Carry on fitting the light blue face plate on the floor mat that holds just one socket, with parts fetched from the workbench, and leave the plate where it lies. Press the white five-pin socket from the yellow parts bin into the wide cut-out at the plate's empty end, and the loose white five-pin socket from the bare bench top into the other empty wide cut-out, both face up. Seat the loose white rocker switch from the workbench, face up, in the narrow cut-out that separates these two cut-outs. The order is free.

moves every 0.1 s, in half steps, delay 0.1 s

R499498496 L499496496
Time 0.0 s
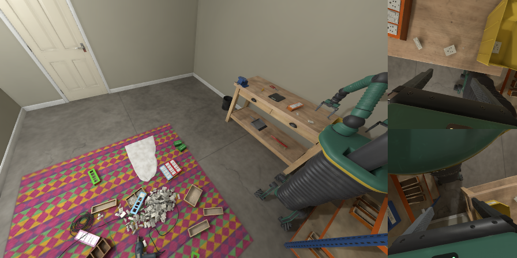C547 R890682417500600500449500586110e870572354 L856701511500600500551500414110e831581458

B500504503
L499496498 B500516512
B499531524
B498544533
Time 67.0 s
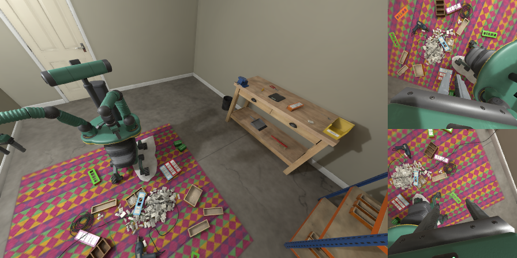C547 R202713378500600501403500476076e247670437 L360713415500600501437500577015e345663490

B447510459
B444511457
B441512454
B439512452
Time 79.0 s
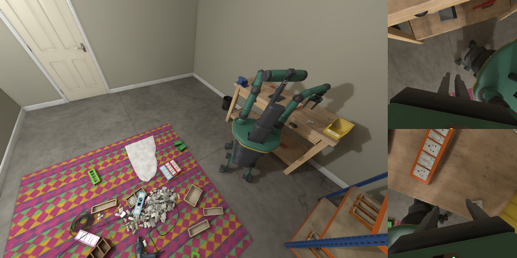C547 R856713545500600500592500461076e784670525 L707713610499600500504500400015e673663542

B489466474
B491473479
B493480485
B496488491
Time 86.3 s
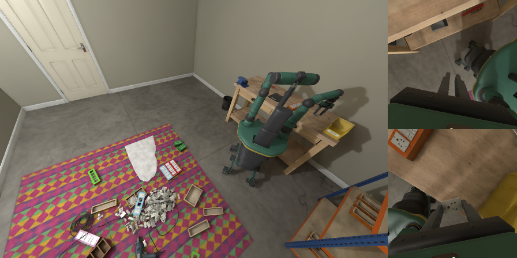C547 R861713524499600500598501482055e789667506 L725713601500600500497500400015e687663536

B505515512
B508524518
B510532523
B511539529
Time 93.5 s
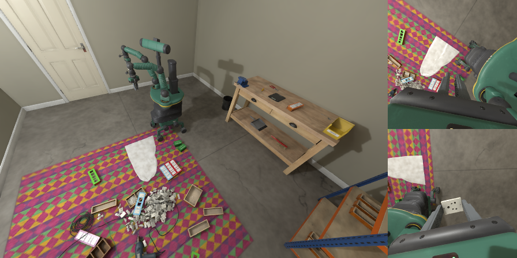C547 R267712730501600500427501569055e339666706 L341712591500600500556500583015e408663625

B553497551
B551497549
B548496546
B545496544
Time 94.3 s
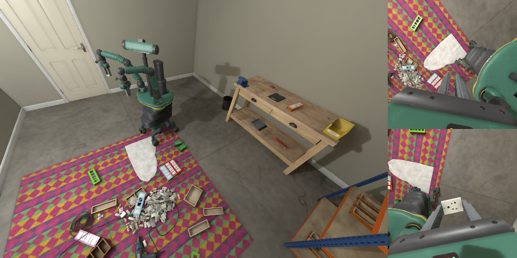C547 R224712669501600499411501546055e299667665 L332712556500600500532500595015e388663606

B532497529
B526496525
B522497522
B519497519
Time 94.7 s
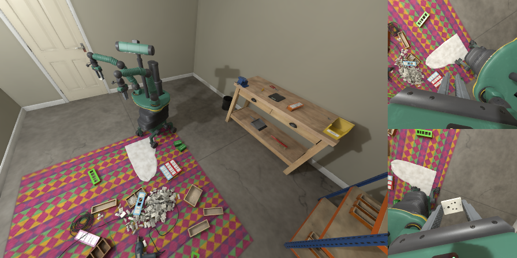C547 R214712648500600500408501538055e289666650 L332712544500600500523500597015e382663599

B516498516
B513499513
B510499510
B506499507
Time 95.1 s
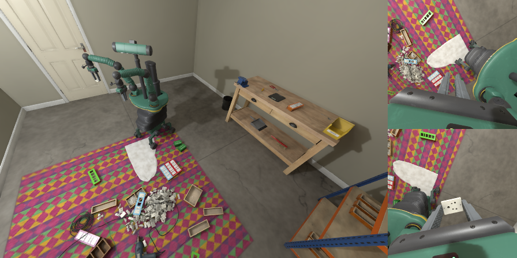C547 R210712636501600500406501535055e284666643 L331712538500600500519500598015e380663596

B503500504
hold
hold
hold
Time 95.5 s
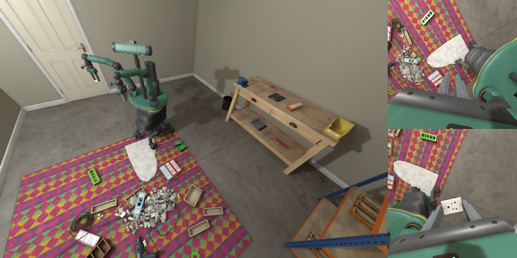C547 R209712635501600500406501534055e284666642 L332712537500600500519500598015e379663595

hold
hold
B503499503
B509498508
B515497512
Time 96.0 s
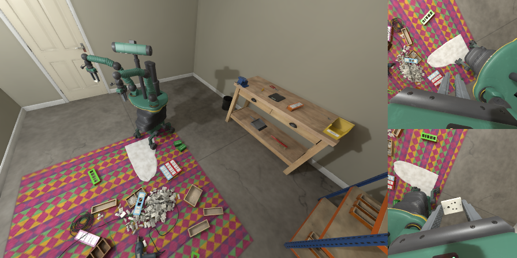C547 R208712633500600499406500533055e282666640 L332712536500600500517500598015e379663594

B521495517
B527494522
B532493526
B537492530
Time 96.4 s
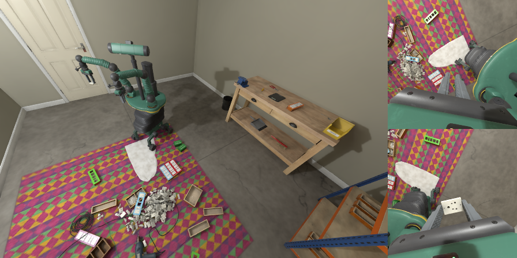C547 R200712615501600500404501527055e274667627 L330712527500600500511500599015e373663588

B542491534
B547490538
B551489542
B555489545
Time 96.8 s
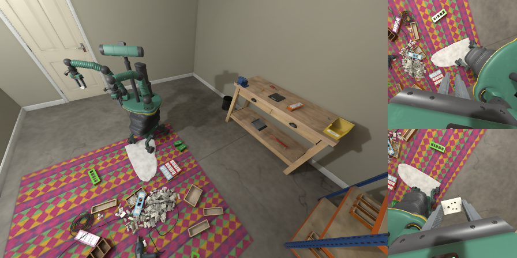C547 R189712582501600500401501515055e261667602 L328712510500600500499500600015e364663575

B558489548
B561488550
B564488552
B567487554
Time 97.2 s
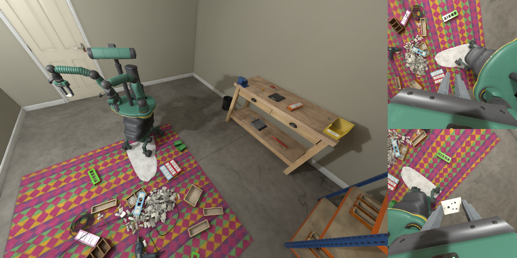C547 R181712537501600500400501499055e249667568 L330712487500600500484500599015e355663558

B568487556
B569487557
B570487557
B571489555
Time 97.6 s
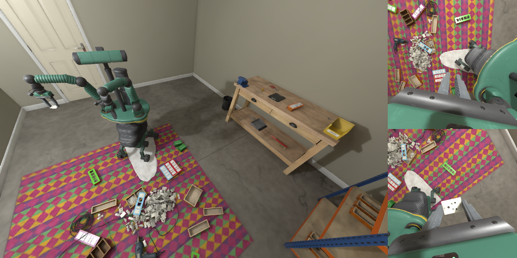C547 R180712483501600501402501481055e241666528 L335712461500600500466500594015e346663537

B570488556
B568487557
B566486555
B564487553
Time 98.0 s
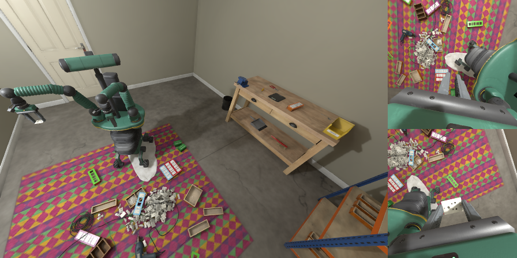C547 R189712433501600500406501465055e241667487 L345712438500600500450500587015e343663514

B562487551
B559488549
B556489546
B553490543
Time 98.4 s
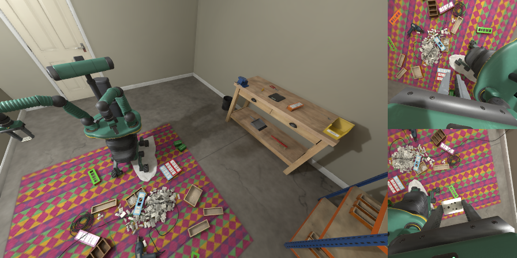C547 R203712390500600501413501451055e247667452 L357712419500600500438500578015e344663494

B549490540
B544491536
B539492532
B534493528
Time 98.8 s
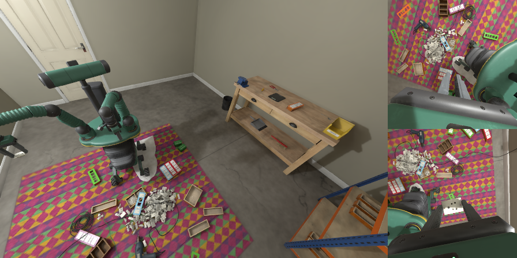C547 R219712360500600501419501441055e255667426 L368712406500600500429500570015e346663480

B528493524
B523495519
B517496514
B511497510
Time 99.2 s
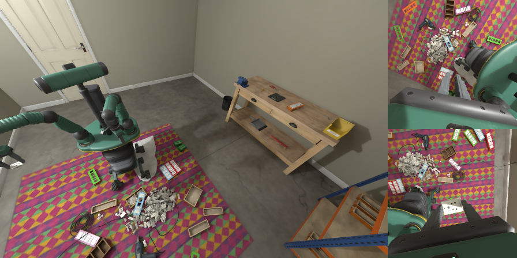C547 R228712344500600501423501436055e260667413 L375712400500600500425500566015e348663472

B506499505
hold
hold
hold
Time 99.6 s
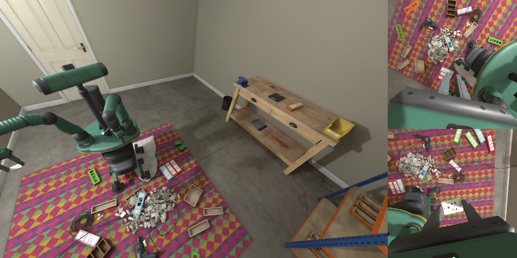C547 R230712343500600501424501436055e261667411 L376712400500600500424500565015e348663471

hold
hold
R501502502 L501504502
R501506504e499508498 L501508504e502506499
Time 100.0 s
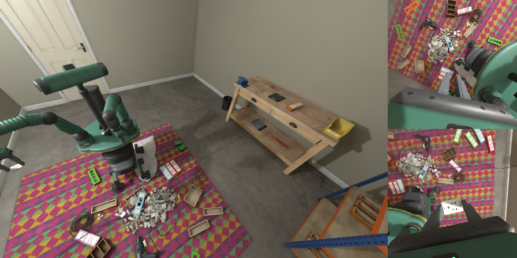C547 R230712343500600501424501436055e261667411 L376712400500600500424500565015e348663471

R501514504e499514498 L501514504e502514499
R501522504e499522498 L501522502e502522499
R501528502e501528497 L499528503e504528499
R501534502e501534497 L501534504e504534501
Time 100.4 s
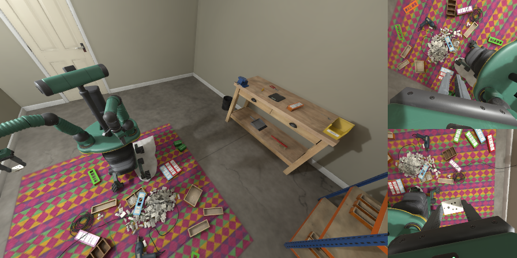C547 R230717343500600501424501436055e261671411 L376717400500600500424500565015e348667471

R501538502e499540498 L501540504e502538499
R501544504e500542500 L501546502e500542500
R501550504e501542502 L499552503e500542500
R501550502e501542502 L499552503e500542500
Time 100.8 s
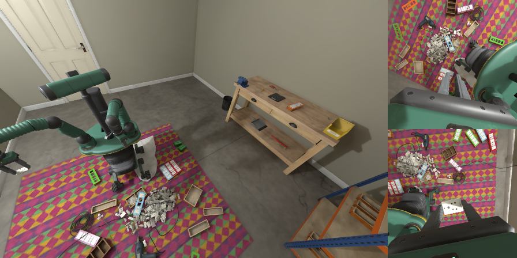C547 R230726343500600501424501436055e261679411 L376726400500600500424500565015e348676471

R501546502e500542500 L501548502e500542500
R501546504e500542500 L501546502e500542500
R501544504e500542500 L501544504e502542499
R501542502e499542498 L501542504e502542499
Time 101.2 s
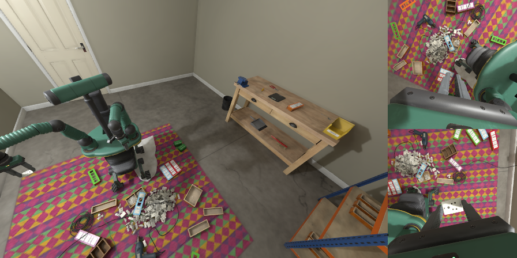C547 R230736343500600501424501436055e261688411 L376736400500600500424500565015e348685471

R501538502e501542496 L501540504e502542499
R501540502e501542497 L501542502e502542499
R501544504e500542500 L501544502e502542499
R499542504e499542498 L501544502e502542499
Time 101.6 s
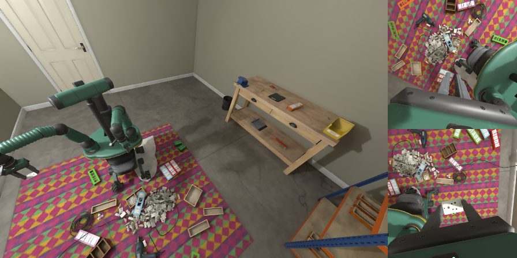C547 R230745343500600501424501436055e261697411 L376745400500600500424500565015e348694471

R501540502e499542498 L499542503e504542499
R501542502e499542498 L501544504e502542499
R501542502e501542497 L501544504e502542499
R501540504e501542497 L501542502e502542499
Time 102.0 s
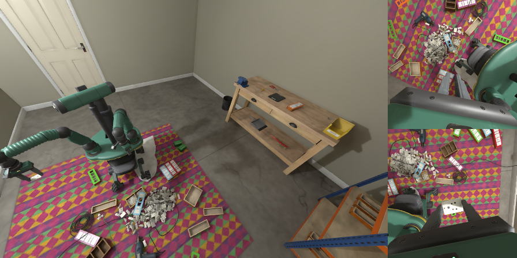C547 R230754343500600501424501436055e261706411 L376754400500600500424500565015e348702471

R501540504e501542497 L499540503e504542499
R501544502e500542500 L501544504e502542499
R501544502e499542498 L501546502e502542499
R501542502e499542498 L501544502e502542499
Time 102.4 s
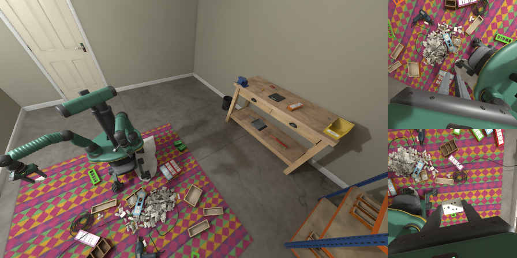C547 R230763343500600501424501436055e261715411 L376763400500600500424500565015e348711471

R501542502e499542498 L501542502e502542499
R501540502e499542498 L501540502e502542499
R501540502e501542497 L501540502e504542499
R501544504e502542499 L501544502e502542499
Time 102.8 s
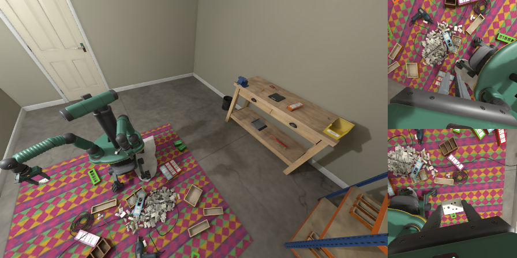C547 R230771343500600501424501436055e261724411 L376771400500600500424500565015e348720471

R501544504e500542500 L501544502e502542499
R499544503e500542500 L501546504e500542500
R499540503e499542498 L501544504e503542501
R501542502e499542498 L499544503e502542499
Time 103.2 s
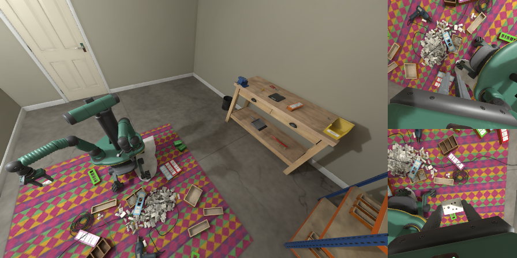C547 R230780343500600501424501436055e261733411 L376780400500600500424500565015e348729471

R501540502e501542497 L499540503e504542499
R501542502e501542497 L501542502e502542499
R501542502e499542498 L501542502e502542499
R501544502e500542500 L501546502e502542499
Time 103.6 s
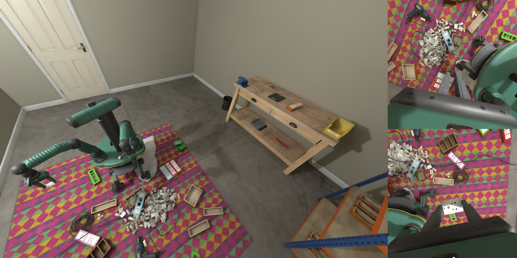C547 R230789343500600501424501436055e261742411 L376789400500600500424500565015e348738471

R501542502e500542500 L501544502e502542499
R501542502e499542498 L501542502e502542499
R501540502e501542497 L501542502e502542499
R501542502e501542497 L501544502e502542499
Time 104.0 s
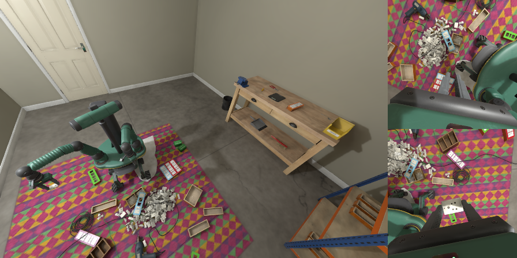C547 R230798343500600501424501436055e261751411 L376798400500600500424500565015e348747471

R501544502e500542500 L501544502e502542499
R501542502e500542500 L499542503e502542499
R501538502e499542498 L499540503e502542499
R501536502e501542496 L501536502e504542499
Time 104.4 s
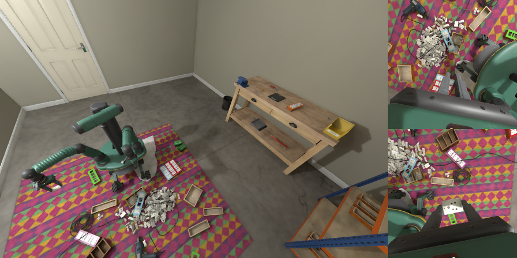C547 R230807343500600501424501436055e261760411 L376807400500600500424500565015e348756471

R501530502e501542496 L501532502e508542497
R501522502e501532496 L501526502e506532498
R501516502e501520497 L501518502e504518499
R501510502e500508500 L501510502e502508499
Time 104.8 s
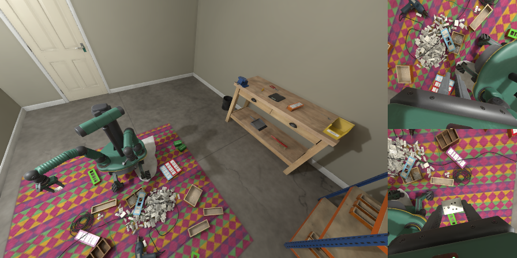C547 R230812343500600500424501436055e261766411 L376812400500600500424500565015e349763471

hold
hold
R501502502
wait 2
R520518501500468500500 L500520500498500501500
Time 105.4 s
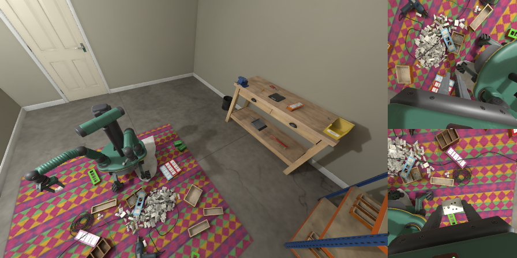C547 R230812343500600501424501436055e261767411 L376812400500600500424500565015e349763471

R541534502500436500500 L499538496497500503500
R559544500500422500500 L500554494497500503500
R568552501499422498500 L499560492497500503500
R573556502499422498500 L497564492494500502500
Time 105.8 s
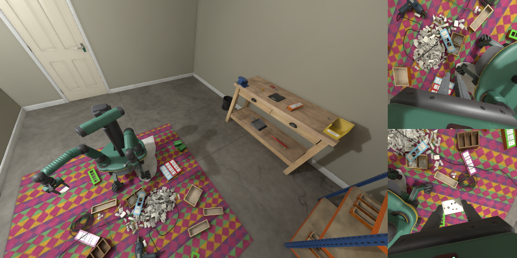C547 R241821343500600501466501406055e262765416 L375822398498600499424499565015e347763471

R573556502499422498500 L497564492494500502500
R572554500500422500500 L497564492494500502500
R572556500501422497500 L499566492495500504500
R573556502501422497500 L499564492
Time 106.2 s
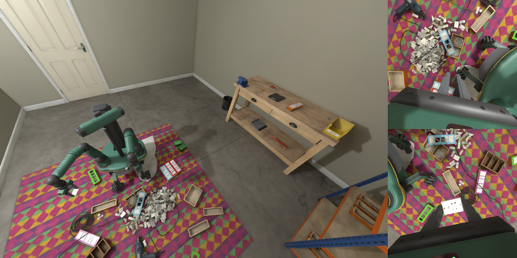C547 R256833342500600502523502403055e263764419 L375836397496600496424500565015e347763471

R573556502499422498500 L499564490496498501500
R572556500499422498500 L497564492494498502500
R572556500499424498500 L497564492495500504500
R572556500499422498500 L497564492497500503500
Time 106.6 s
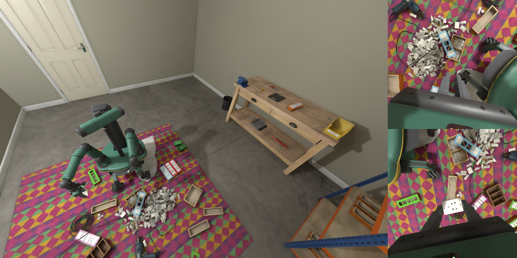C547 R272845342500600502573501431055e266765418 L374849394494600493424500565015e351763470

R572554500499422498500 L497564491497500503500
R572556500500422500500 L497562491494500502500
R572556500500422500500 L499562492494500502500
R570556500499422498500 L499564492494500502500
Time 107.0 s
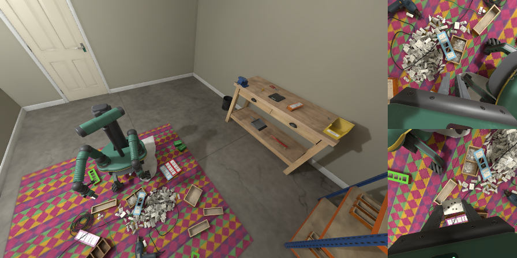C547 R287857342499600502598502483055e271767413 L374863392491599491424500565015e358764467

R570556500499422498500 L497564492
R572556500499424498500 L497564491497500503500
R572556500501424497500 L497564491495500504500e550516480
R572556500501422497500 L497564491
